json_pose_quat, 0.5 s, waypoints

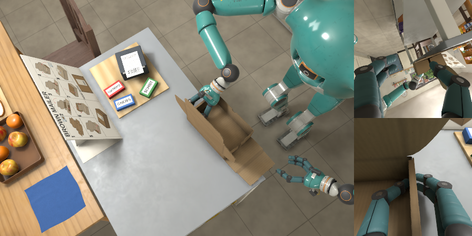R 619 -132 810, 80 4 -59, 8 -100 4, 7, tips 0 -14 145, 12 11 146, -12 11 147. L 433 252 788, 32 -83 -45, 90 12 41, 70, tips 0 44 146, 12 -43 146, -12 -43 147. Base. Camera 850 293 2018, -13 -34 -93, -84 54 -8
{"right": {"position": [0.619, -0.132, 0.810], "rotation": [0.002, -0.891, -0.044, -0.451], "gripper": 0.007, "thumb": [0.000, -0.014, 0.145], "index": [0.012, 0.011, 0.146], "middle": [-0.012, 0.011, 0.147]}, "left": {"position": [0.433, 0.252, 0.788], "rotation": [0.490, 0.636, 0.566, -0.185], "gripper": 0.070, "thumb": [0.000, 0.044, 0.146], "index": [0.012, -0.043, 0.146], "middle": [-0.012, -0.043, 0.147]}, "base": [0.000, 0.000, 0.000]}

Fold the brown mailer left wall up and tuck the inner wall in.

{"right": {"position": [0.619, -0.133, 0.796], "rotation": [-0.004, -0.879, -0.042, -0.474], "gripper": 0.000, "thumb": [0.000, -0.011, 0.144], "index": [0.012, 0.009, 0.145], "middle": [-0.012, 0.007, 0.146]}, "left": {"position": [0.432, 0.227, 0.746], "rotation": [0.490, 0.637, 0.566, -0.185]}}
